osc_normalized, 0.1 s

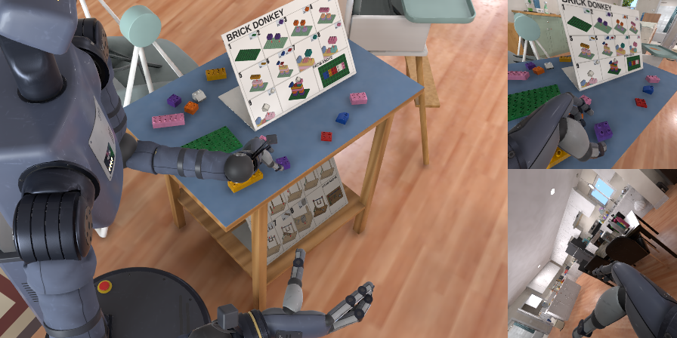R 494 -319 1154, 60 80 7, 80 -60 -5, 96, tips 15 -12 123, 21 106 124, 4 106 125, -13 107 122, -28 104 102. L 488 260 762, 64 16 -75, 25 -97 0, 36, tips 15 -12 125, 15 -82 126, 6 -44 74, -10 -40 66, -21 -39 60. Base. Camera 330 -738 1936, 6 63 -77, 99 -11 -1

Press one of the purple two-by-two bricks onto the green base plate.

[0.000, 0.000, 0.000, 0.000, 0.000, 0.000, -1.00, 0.000, 0.000, 0.000, 0.000, 0.000, 0.000, 0.000, 0.000, 0.000, 0.000, 0.000, 0.000, 0.000, 0.000, 0.000, 0.032, 0.010, -0.031, 0.000, 0.000, 0.000, 0.41, 0.000, 0.000, 0.000, 0.000, 0.000, 0.000, 0.000, 0.000, 0.000, 0.000, 0.000, 0.000, 0.000, 0.000, 0.000, 0.000, 0.000, 0.000]
